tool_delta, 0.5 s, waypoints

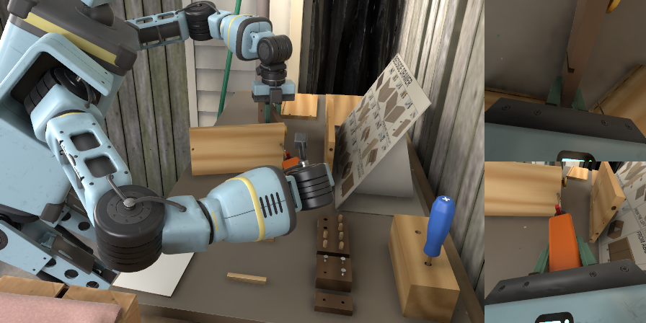R 123 462 797, 3 45 89, 95 -30 12, 42. L 83 444 1082, 0 100 0, 99 0 13, 15. Base. Camera 551, 0 46 89, 100 0 0

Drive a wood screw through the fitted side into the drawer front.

R506499509501501500490 L492498499500498501485 B500500500
